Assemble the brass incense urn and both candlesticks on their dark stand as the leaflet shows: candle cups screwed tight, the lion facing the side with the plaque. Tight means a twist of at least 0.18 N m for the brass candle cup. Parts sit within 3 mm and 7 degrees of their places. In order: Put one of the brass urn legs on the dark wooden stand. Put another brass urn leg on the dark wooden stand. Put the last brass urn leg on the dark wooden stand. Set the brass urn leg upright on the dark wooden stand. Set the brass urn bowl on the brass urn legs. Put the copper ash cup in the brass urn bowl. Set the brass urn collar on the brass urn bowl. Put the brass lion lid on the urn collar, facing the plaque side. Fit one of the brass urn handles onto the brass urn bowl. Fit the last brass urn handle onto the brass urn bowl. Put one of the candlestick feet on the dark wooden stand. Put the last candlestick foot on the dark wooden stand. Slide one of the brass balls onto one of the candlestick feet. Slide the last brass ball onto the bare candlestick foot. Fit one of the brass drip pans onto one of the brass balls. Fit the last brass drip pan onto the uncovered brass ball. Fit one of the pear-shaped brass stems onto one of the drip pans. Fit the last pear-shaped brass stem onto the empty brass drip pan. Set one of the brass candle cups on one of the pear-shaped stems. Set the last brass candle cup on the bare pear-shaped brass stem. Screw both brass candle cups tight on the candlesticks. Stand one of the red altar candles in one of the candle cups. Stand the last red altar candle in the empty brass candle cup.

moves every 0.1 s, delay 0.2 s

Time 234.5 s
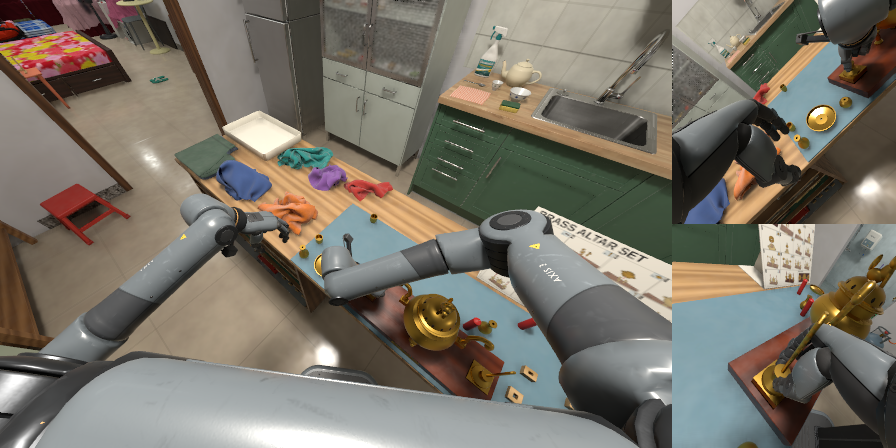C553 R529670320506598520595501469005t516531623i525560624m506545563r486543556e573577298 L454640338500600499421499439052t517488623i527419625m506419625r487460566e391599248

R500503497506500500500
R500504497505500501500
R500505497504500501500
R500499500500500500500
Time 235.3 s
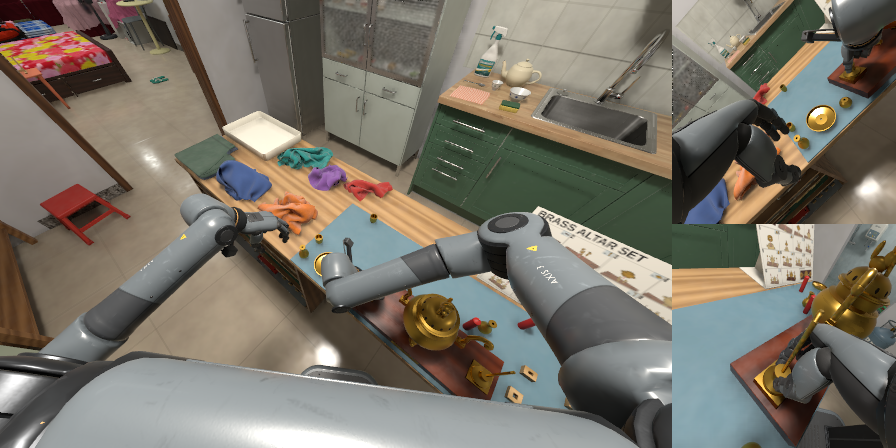C553 R529671319506596528595503469005t516532623i525560624m506545563r486543556e573578298 L454640337500600499421499439052t517488623i527419625m506419625r487460566e391599248

hold
hold
R500499500501500500500
R500500500i498476489
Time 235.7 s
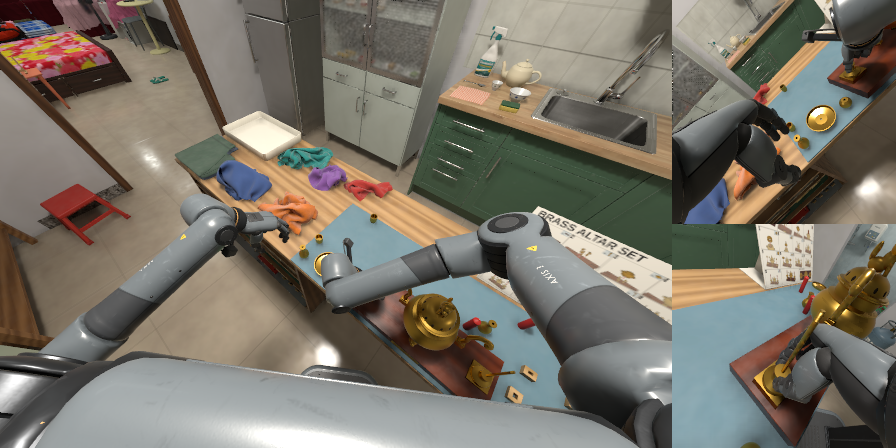C553 R529671320506596528595503469005t517531623i525560624m506545563r486543556e573578298 L454640338500600499421499439052t517488623i527419625m506419625r487460566e391599248

R500501500501500501500
R500501499
R499502499
R499503499501500500500
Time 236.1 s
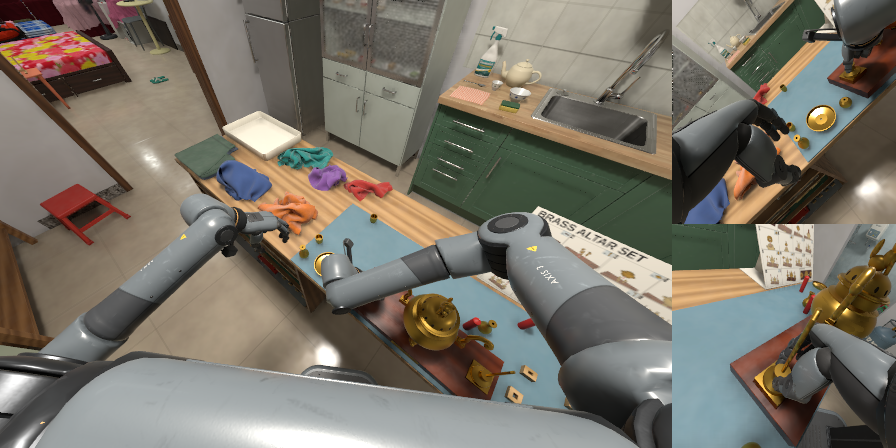C553 R529672320505595529595504469005t517532623i525561624m506545563r486543556e574578298 L454640338500600499421499439052t517488623i527419625m506419625r487460566e391599248

R499503498
R499503497
R499503497500500500500
R499503496
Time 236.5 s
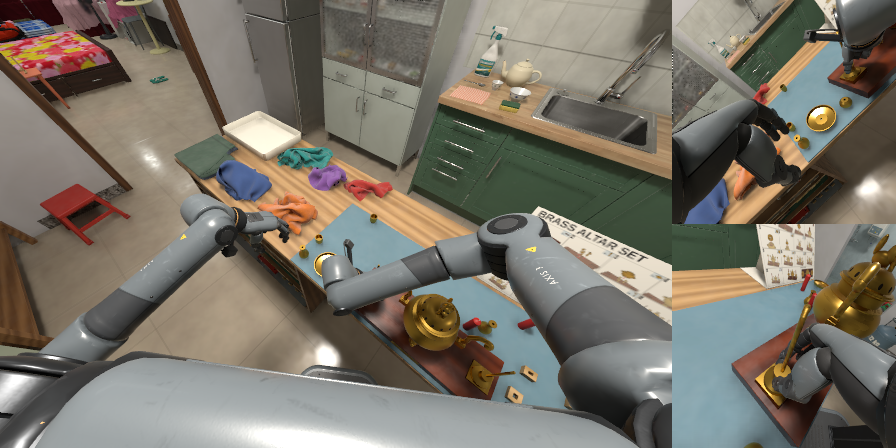C553 R529673320505595531595504469005t518532623i525561624m506545563r486543556e573579298 L454640338500600499421499439052t517488623i527419625m506419625r487460566e391599248

R499501499
R499501499501500500500
R500501499
Rt505523492
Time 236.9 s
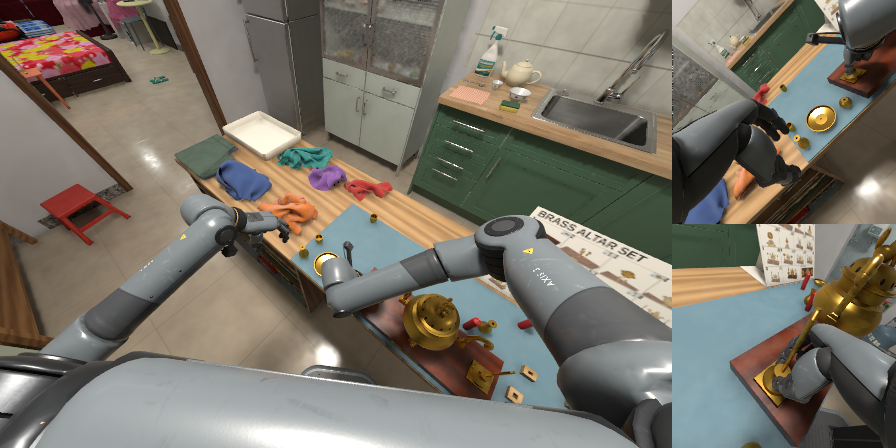C553 R529674319505595531595504470005t518532623i525561624m506545563r486543556e572580298 L454640338500600499421499439052t517488623i527419625m506419625r487460566e391599248

hold
hold
R500499500500500500500
hold
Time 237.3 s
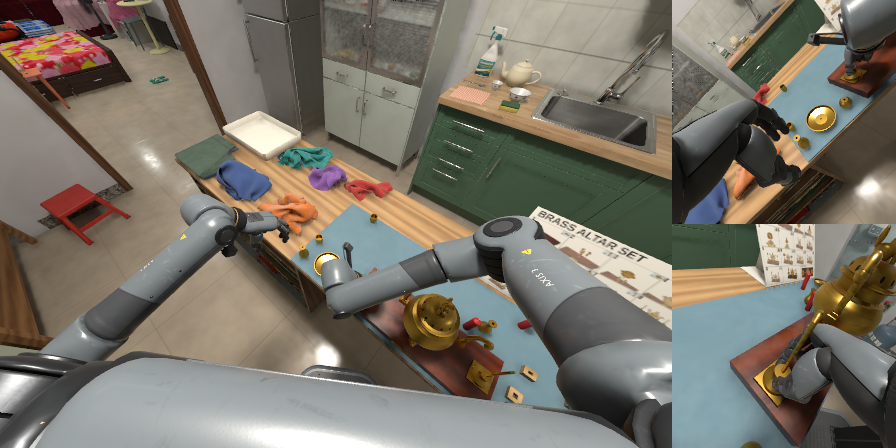C553 R529674319506595531595504470005t517531623i525560624m506545563r486543556e572580298 L454640338500600499421499439052t517488623i527419625m506419625r487460566e391599248

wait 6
R500501500t505518494i499482492
R500501500500501501500t501506499i499494498
Rt500499500i500501500
Rt500499500i500501500
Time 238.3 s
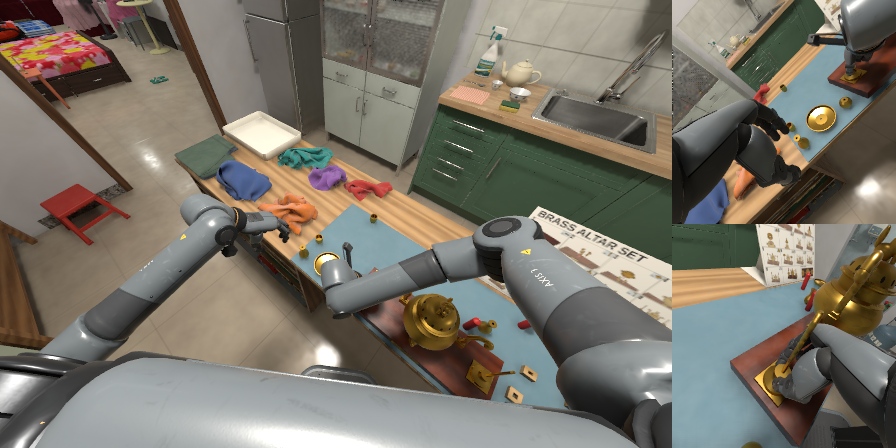C553 R529674320506595531595505469006t516530623i525561624m506545563r486543556e572580298 L454640338500600499421499439052t517488623i527419625m506419625r487460566e391599248

Rt500498500i500501500
R500500499500499500500i500502500
R500496498t501494500i501505500m500499502r500499502
R500490496500500500500t500489500i501513500m500499506r500499505
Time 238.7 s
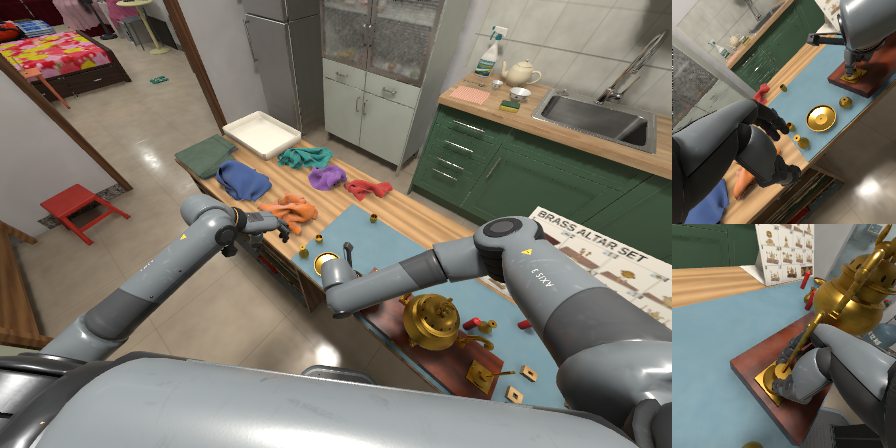C553 R529675319505595531595505469010t516528623i525563624m506545563r486543556e572580297 L454640338500600499421499439052t517488623i527419625m506419625r487460566e391599248

R499481494500501500500t500489500i501513500r500499505
R498474492499503500500m500500506r500499505e505483506
R498469491499510500500m500500506r500499505e500474511
R497466491499517500500m500500505r500499504e497470512
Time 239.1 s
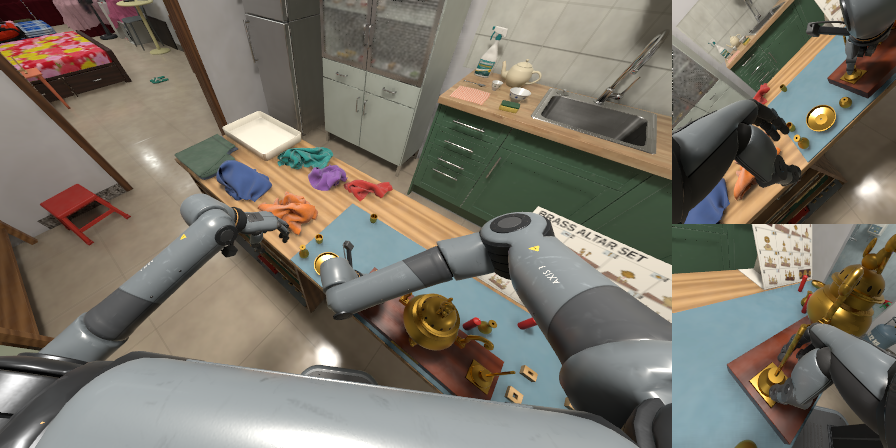C553 R528665316506595531594505466027t516517623i526577624m506544570r487541563e574576299 L454640338500600499421499439052t517488623i527419625m506419625r487460566e391599248

R497464492498525501500r500499503e499470510
R497462494497532501500e504474506
R497463500496536501500m500500501e508482502
R496465508496537502500e509488500
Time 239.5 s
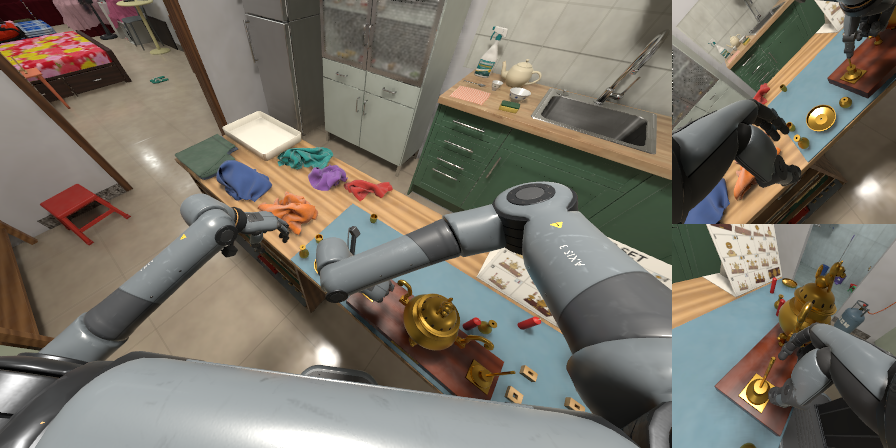C553 R528651313514596526577505437028t516516623i526577624m506544574r487540566e575563303 L454640338500600499421499439052t517488623i527419625m506419625r487460566e391599248

R495470519497536502500
R494476529498536502500
R492482535498536503500
R492487538499536503500
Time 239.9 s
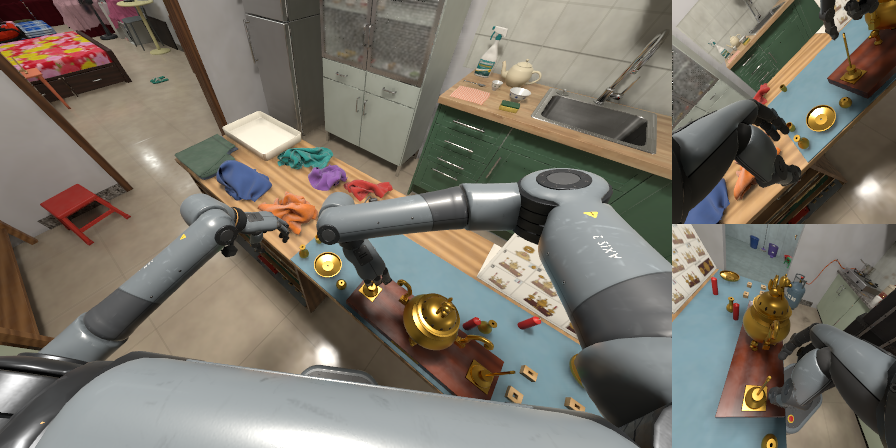C553 R526638320521597512533504406028t516516623i526577624m506544575r487540566e578560303 L454640338500600499421499439052t517488623i527419625m506419625r487460566e391599248

R493490539500536503500
R494491539500536503500e492499502
R497490539501535503500e494497502
R501489539502535503500e498499501
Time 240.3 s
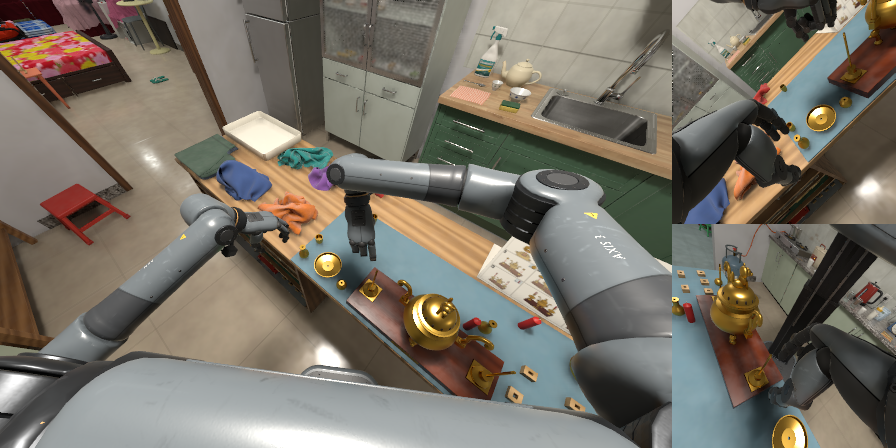C553 R522633338519598497472503404028t516516623i526577624m506544575r487540566e574561304 L454640338500600499421499439052t517488623i527419625m506419625r487460566e391599248

R507489537502535503500e506499498
R513487534502535503500e513498497
R521486529502535503500
R527485523503536502500
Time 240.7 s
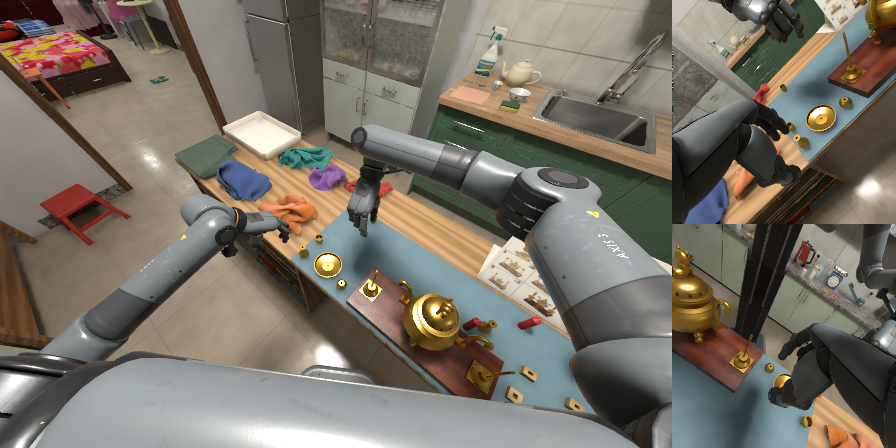C553 R526627354512599491427503432028t516516623i526577624m506544575r487540566e576559303 L454640338500600499421499439052t517488623i527419625m506419625r487460566e391599248

R532485514503536502500
R536485507504535502500
R538487499504535501500e553487467
R538488493503535501500e552483459
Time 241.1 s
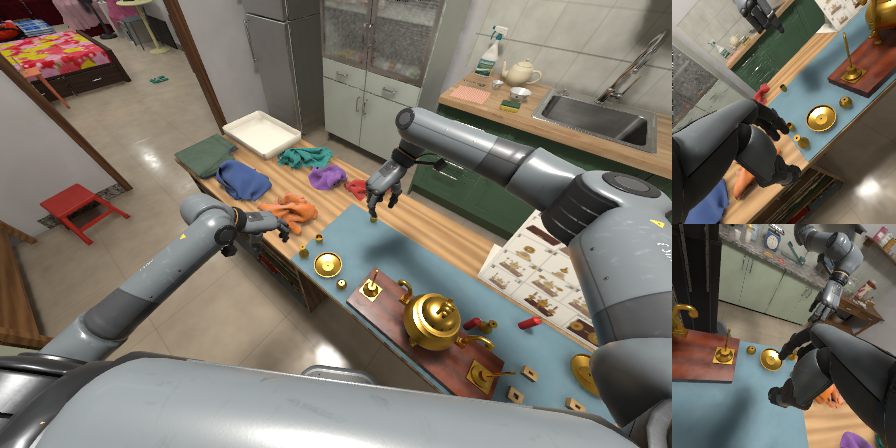C553 R537621359505599491404503474028t516516623i526577624m506544575r487540566e594557295 L454639338500600499421499439052t517488623i527419625m506419625r487460566e391599248

R537490488503535501500e548482454
R537492485503535500500e542479452
R536492484503535500500
R535492483503535499500
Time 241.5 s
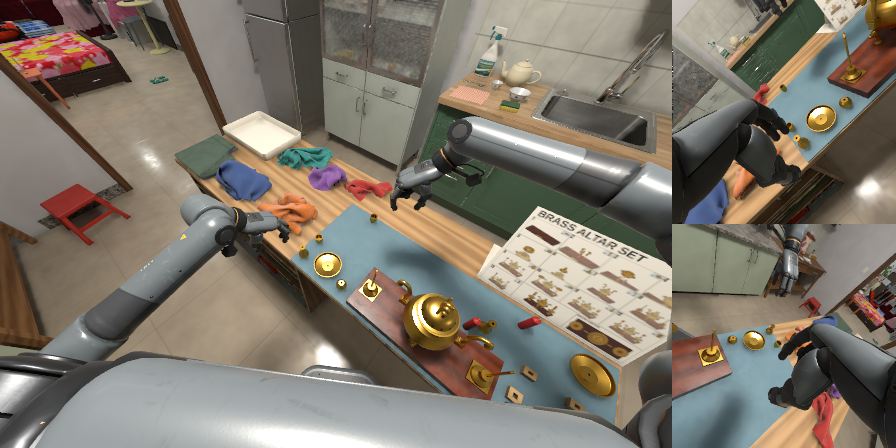C553 R556616354501600495406502533028t516516623i526577624m506544575r487540566e615549276 L454640338500600499421499439052t517488623i527419625m506419625r487460566e391599248

R532493483502533499500
R527494485502529499500
R519495489502521500500
R512497494501513500500
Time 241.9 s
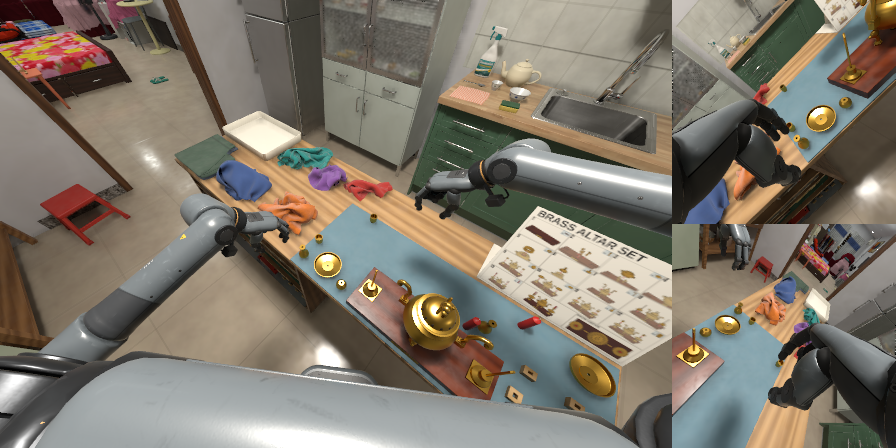C553 R568614348501600499428501570028t516516623i526577624m506544575r487540566e624539257 L454640338500600499421499439052t517488623i527419625m506419625r487460566e391599248

R506499498500506500500
hold
hold
hold
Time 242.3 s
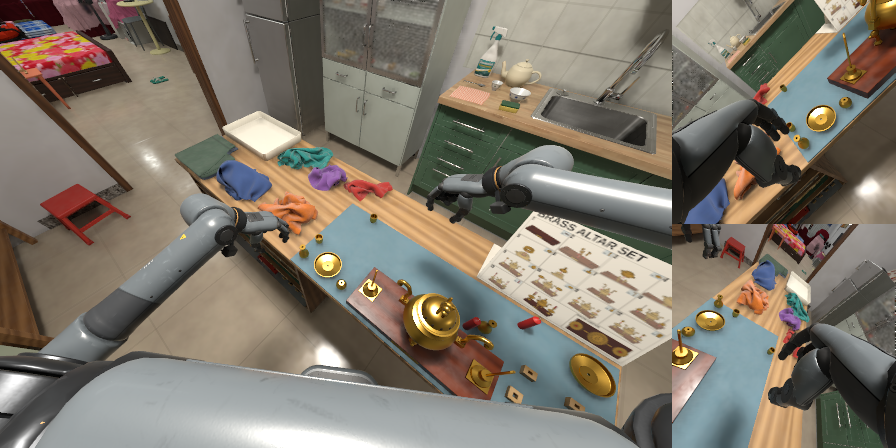C553 R571613346500600500437500578028t516516623i526577624m506544575r487540566e625538252 L454640338500600499421499439052t517488623i527419625m506419625r487460566e391599248

hold
B500500493
B500500481
B500500465
R502500499 L502500500 B500500452
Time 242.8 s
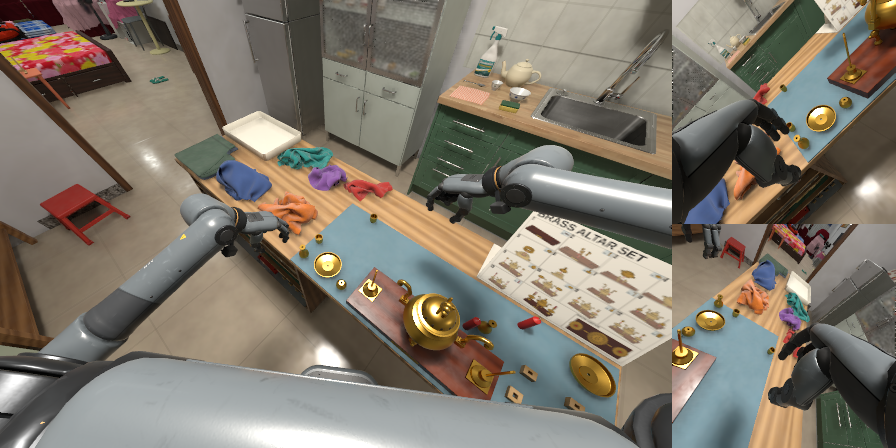C553 R571613347500600500437501578028t516516623i526577624m506544575r487540566e626538251 L454640338500600499421499439052t517488623i527419625m506419625r487460566e391599249

B500500442
R502500499 L502499500 B500500435
R501500499 B500500430
R500500499500501500500 B500500426
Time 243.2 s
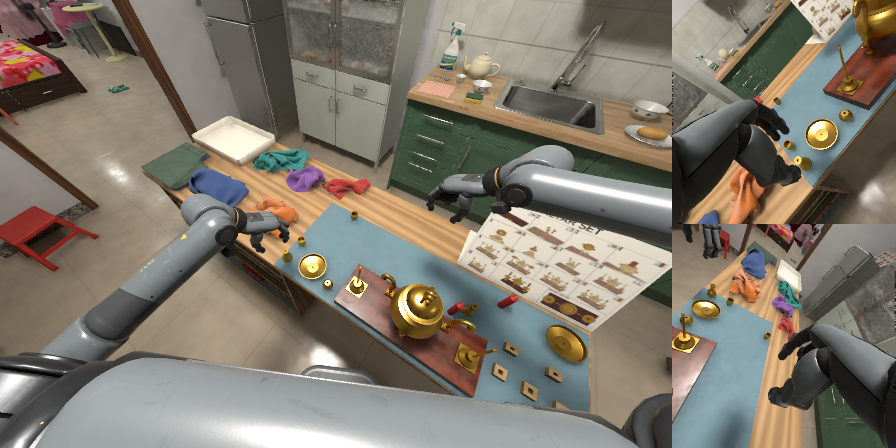C553 R571613346500600499437501578028t516516623i526577624m506544575r487540566e625538252 L454640338500600499421499439052t517488623i527419625m506419625r487460566e391599248

R500500499 B500500425
B500500428
B500500433
B500500441
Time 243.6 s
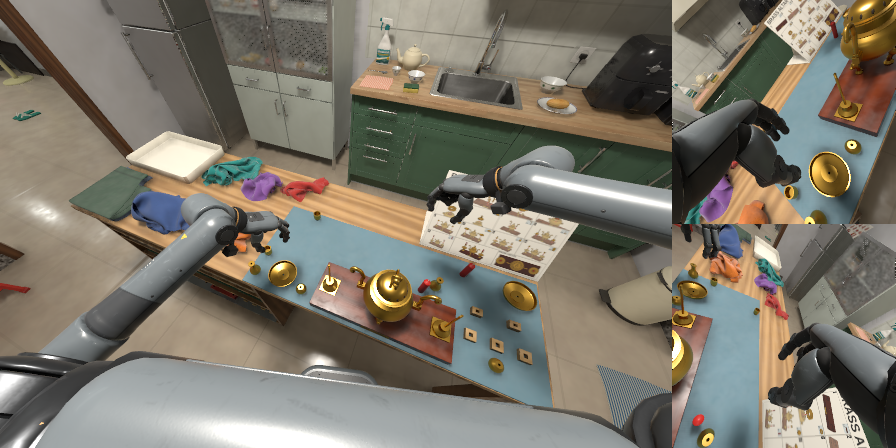C553 R572613346500600499438501578028t516516623i526577624m506544575r487540566e626538248 L454640338500600499421499439052t517488623i527419625m506419625r487460566e392599251

B500500450
B500500462
R498499501 B500500475
B500500489
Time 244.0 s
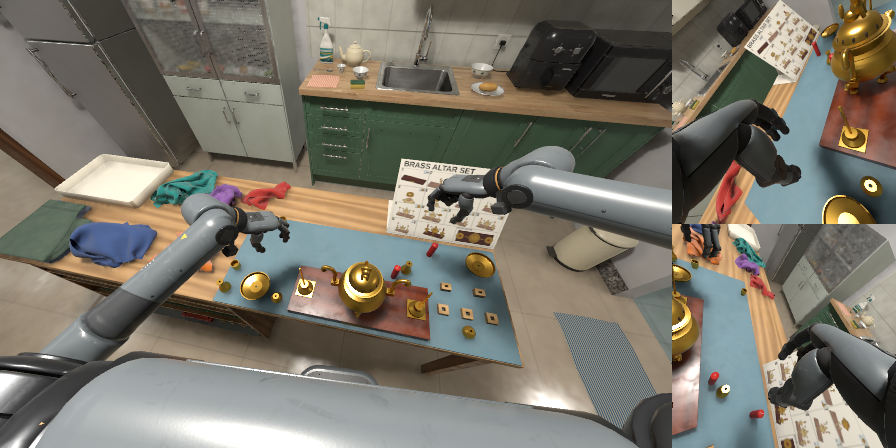C553 R572613346500600499438500578028t516516623i526577624m506544575r487540566e625538250 L454640338499600499421499439052t517488623i527419625m506419625r487460566e391599250

R498500501500499499500 L498500499
hold
R499500500500500500500 L499500500
hold
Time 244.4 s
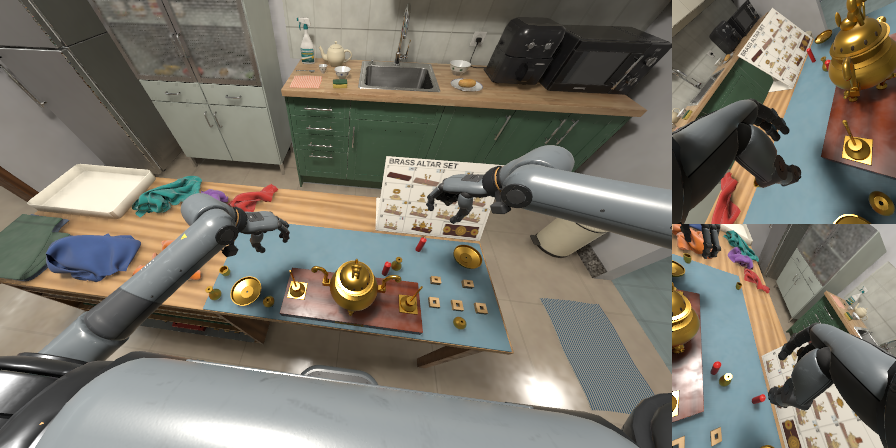C553 R571613346501600500437501578028t516516623i526577624m506544575r487540566e625538252 L454640337500600499421499439052t517488623i527419625m506419625r487460566e391599248

hold
L498506496498499499500
L494514491496497497500
L489524484494495494500
